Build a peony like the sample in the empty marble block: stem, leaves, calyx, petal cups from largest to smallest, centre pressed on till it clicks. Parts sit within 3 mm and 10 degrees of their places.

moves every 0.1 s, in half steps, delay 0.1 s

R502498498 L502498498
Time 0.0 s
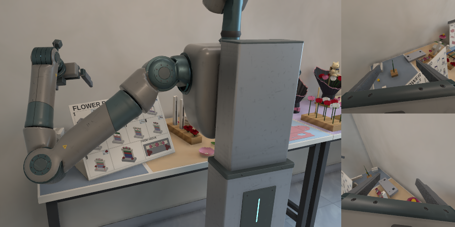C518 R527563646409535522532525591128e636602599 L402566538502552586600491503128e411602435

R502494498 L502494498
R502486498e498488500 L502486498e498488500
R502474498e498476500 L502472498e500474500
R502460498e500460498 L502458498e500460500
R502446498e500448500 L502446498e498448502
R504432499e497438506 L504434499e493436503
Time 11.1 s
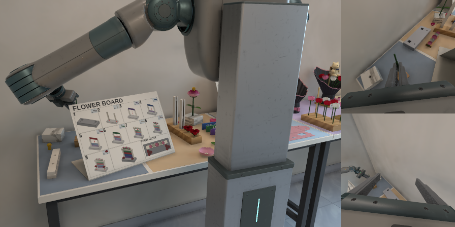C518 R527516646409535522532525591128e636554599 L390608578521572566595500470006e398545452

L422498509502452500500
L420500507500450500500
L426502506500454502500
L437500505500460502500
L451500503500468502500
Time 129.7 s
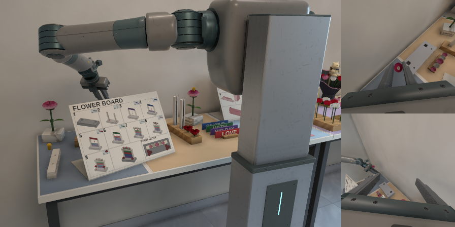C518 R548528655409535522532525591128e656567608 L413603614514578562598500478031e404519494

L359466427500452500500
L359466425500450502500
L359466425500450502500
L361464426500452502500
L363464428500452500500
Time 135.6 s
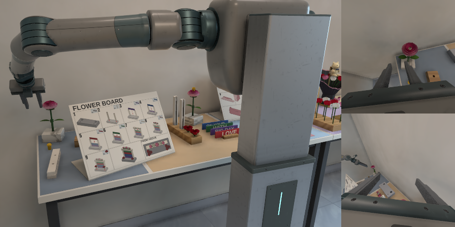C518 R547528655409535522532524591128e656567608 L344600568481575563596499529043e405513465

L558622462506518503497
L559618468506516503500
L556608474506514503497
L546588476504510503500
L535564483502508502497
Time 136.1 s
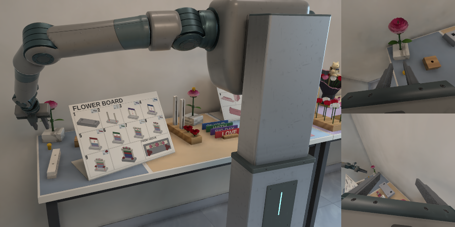C518 R548528655409535522532525591128e656567608 L354623561488573568598500518037e406519464

L524540489
L515520494
L508508497
hold
hold
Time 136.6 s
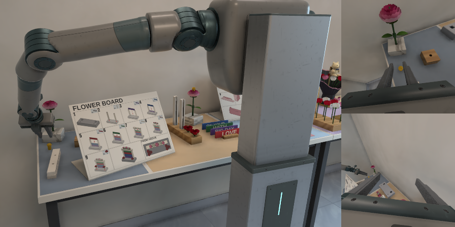C518 R548528655409535522532525591128e656567608 L358630559489572568599500516034e406523465

hold
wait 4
L505512505
L507528511
L510546516
L508552515
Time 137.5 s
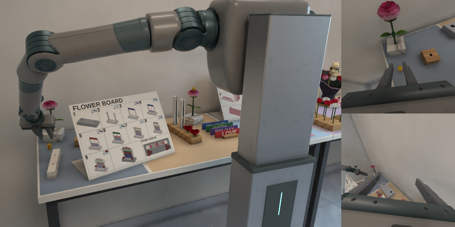C518 R548528655409535522532525591128e656567608 L359633561489572568599500515034e406525466

L507550509
L505540507502500500496
L504526503
L502516500502500500496
hold
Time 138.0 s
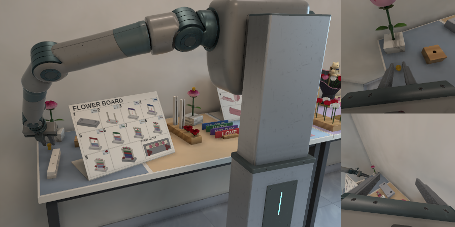C518 R547528655409535522532525591128e656567608 L359642562489572569599500515025e407532470

L502502500500500500496
L502498498
L502496498500500502496
L502496498
hold
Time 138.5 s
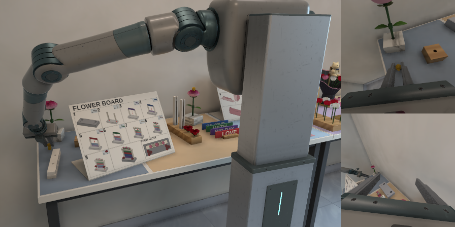C518 R548528655409535522532525591128e656567608 L359643563489572569599500515020e407534471

L502496498500500500500
L502498498500500500496
L502494498500500500490
L502476498
L500452500500498500500
L487422504500496500500
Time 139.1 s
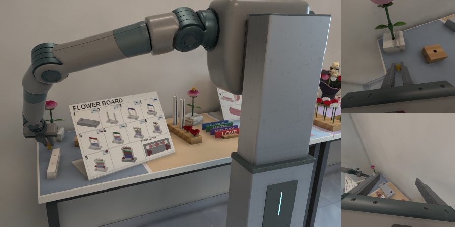C518 R548528655409535522532525591128e656567608 L359642563489572569599500515020e407533471

L477400509500492500500
L464386515500490500500
L457380518500488500500
L452378522500486500500
L450376523500484498500
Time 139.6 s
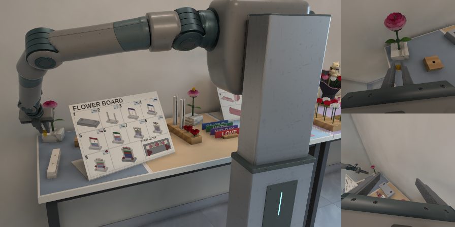C518 R548528655409535523532525591128e656567608 L354624565486572568598500520020e406521467

L458376528500484500500
L471378536500482500500
L497390548500482500500
L520404557500480500500
L539424564500482500500
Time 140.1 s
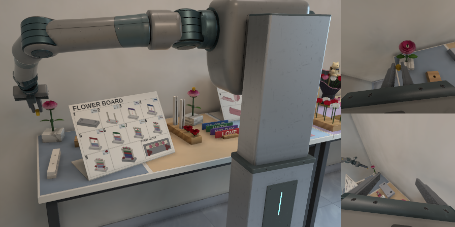C518 R547528655409535522532525591128e656567608 L347601571479572566595500530020e406514464

L550446562502484502500
L549464551502488502500
L543478538502492502500
L529486524502494500500
hold
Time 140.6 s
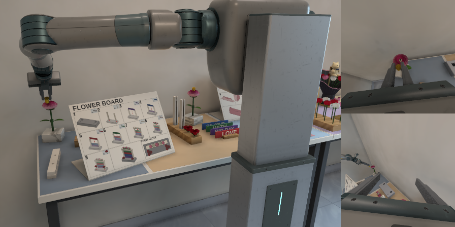C518 R548528655409535522532525591128e656567608 L355590583472572564592500539020e405512465

hold
hold
hold
L504496499
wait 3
L496498514
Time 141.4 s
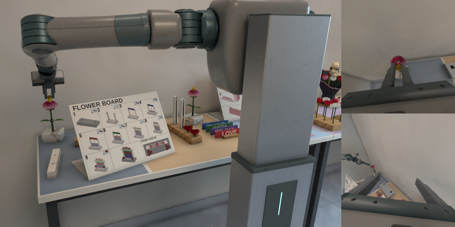C518 R548528655409535522532525591128e656567608 L357590584472572564591500541020e405512466

L490500531e492500543
L484500544e489500561
L481500548
L482498540
L488498529
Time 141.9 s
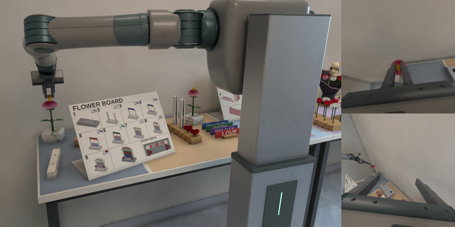C518 R548528655409535523532525591128e656567608 L354590591472572564591499541020e404512472

L494500515
L499506506
L502512500
L502518498
L502520498
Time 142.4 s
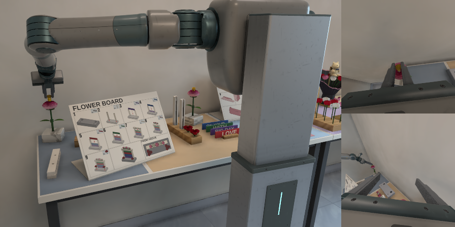C518 R548528655409535522532524591128e656567608 L352592594472572564591500541020e404513477

L502520498
L504520499
L504524499
L505530495498500500500
L505536493
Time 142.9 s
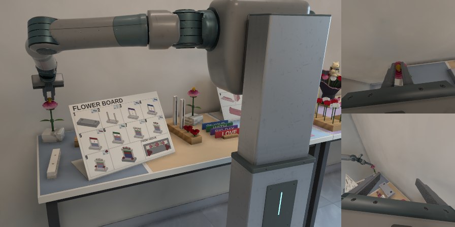C518 R548528655409535522532525591128e656567608 L353595594471571565591500541020e404514478

L503538492
L501536494
L499520496
L499506496
L501494496
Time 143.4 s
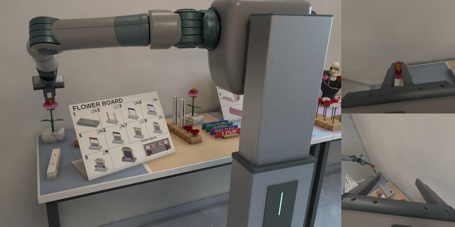C518 R548528655409535522532525591128e656567608 L353596594471570565591500541020e404514479

L501488496
L503486496
hold
hold
hold
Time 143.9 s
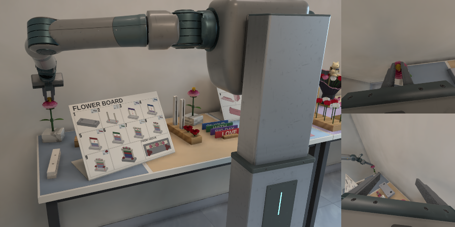C518 R547528655409535522532525591128e656567608 L352595594472572564591499541019e404514478

hold
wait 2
L505502497
L507508495
hold
L505504495500500500523
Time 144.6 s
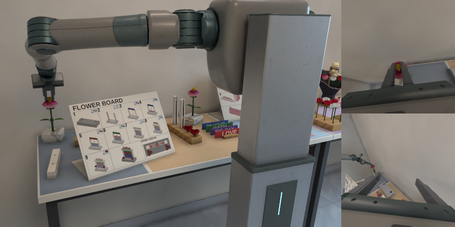C518 R548528655409535522532525591128e656567608 L353595594472572564591500541019e404514478

L505500497
hold
hold
L504494499
L508476489
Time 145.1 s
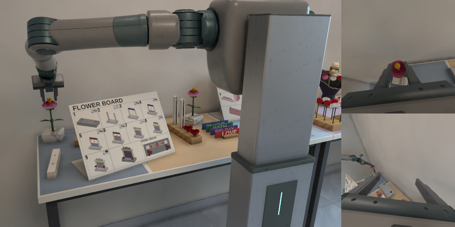C518 R548528655409535522532525591128e656567608 L353596593472572564591499541042e404514478

L512452475500500502528
L521424454
L529406437
L534404430
L534412432
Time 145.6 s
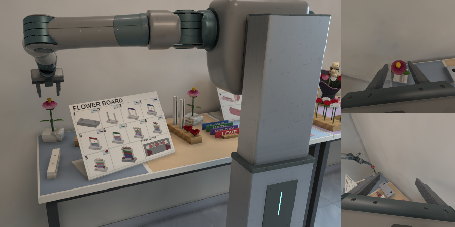C518 R547528655409535522532525591128e656567608 L355587588471572563591500541070e405512469

L528432445
L522450461
L513470478
hold
hold
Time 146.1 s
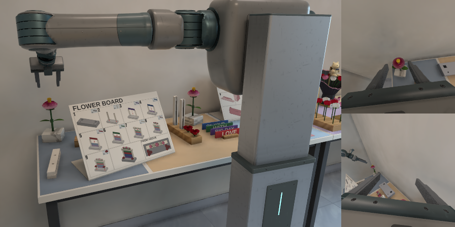C518 R548528655409535522532525591128e656567608 L360574578471572563591501541070e408510456

hold
hold
hold
hold
hold
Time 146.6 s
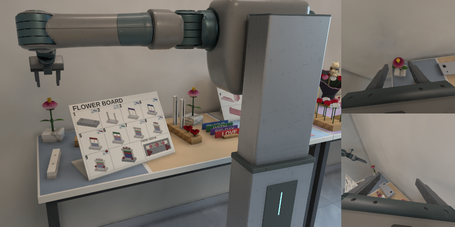C518 R548528655409535522532525591128e656567608 L360573577471572563591500541070e408509455

hold
hold
hold
hold
hold
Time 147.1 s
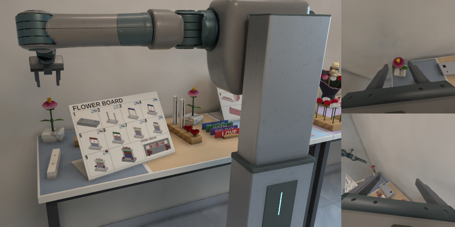C518 R548528655409535522532525591128e656567608 L360573577471572563591500541070e408509455

done
